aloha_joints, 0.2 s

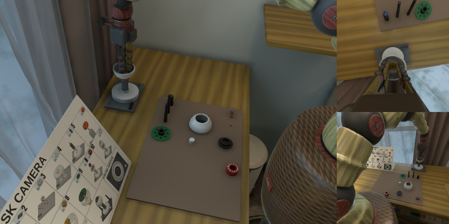R joints 31 50 19 52 0 58 166, 700 -398 148, 0 -1 -100, 29 96 0, 22. Torso joints 271. Camera 541 537 829, -2 -72 -69, -100 -4 6
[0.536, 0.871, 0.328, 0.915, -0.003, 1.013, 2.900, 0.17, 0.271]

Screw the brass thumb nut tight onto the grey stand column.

[0.537, 0.879, 0.324, 0.909, 0.004, 1.024, 2.896, 0.25, 0.271]
